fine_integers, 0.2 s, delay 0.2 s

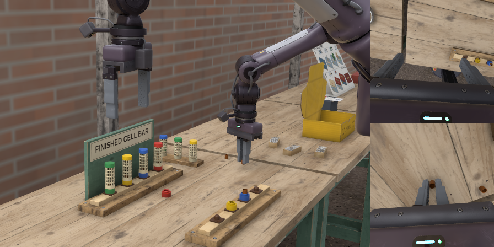R 516 -387 36, 0 0 -100, 89 -46 0, 12. L 539 279 322, 0 0 -100, 0 -100 0, 110. Base. Camera 0 1202 549, 40 -89 -24, -91 -42 2
51645,-38655,3552,-26821,-16336,-1,1170,53933,27890,32201,-31416,3,23,11000,0,0,0

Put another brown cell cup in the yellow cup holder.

49848,-31951,6654,-26821,-16353,-14,1023,53876,27912,32225,-31416,2,15,11000,-2,3,-2
